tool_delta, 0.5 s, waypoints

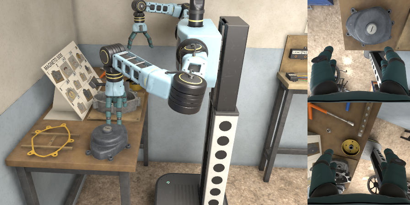R -78 454 1540, 2 100 -8, 97 0 24, 112, tips 19 -66 131, 19 66 131, -19 66 131, -19 -66 131. L -132 502 854, 0 100 0, 5 0 100, 112, tips 19 66 131, 19 -66 131, -19 -66 131, -19 66 131. Base. Camera 1520, 0 47 88, 100 0 0

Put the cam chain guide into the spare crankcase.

R469473547495506378500t500500500i500500500 L500500500 B500500500
